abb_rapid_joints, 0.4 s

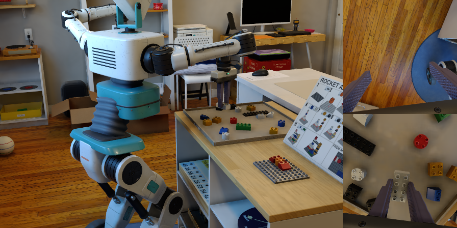R joints 102 37 -110 99 -82 76 -27, 471 -168 68, 0 0 -100, -100 6 0, 31. L joints -9 110 17 93 110 -96 9, 383 503 238, 0 0 -100, 0 -100 0, 128. Torso joints 243. Base. Camera -940 -1389 640, 63 71 -32, 74 -67 -3
T_ROB_R: MoveAbsJ [102.2,36.6,-110.0,99.0,-82.3,75.9,-26.7], vmax, fine, tool0;
T_ROB_R: g_MoveTo 30.6;
T_ROB_L: MoveAbsJ [-8.7,110.2,17.3,93.0,110.5,-96.5,8.9], vmax, fine, tool0;
T_ROB_L: g_MoveTo 128.0;
Set_torso [243.1];
Set_base [0.0,0.0,0.0];

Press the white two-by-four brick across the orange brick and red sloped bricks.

T_ROB_R: MoveAbsJ [107.1,56.3,-111.2,112.4,-83.5,80.0,-28.8], vmax, fine, tool0;
T_ROB_R: g_MoveTo 0.0;
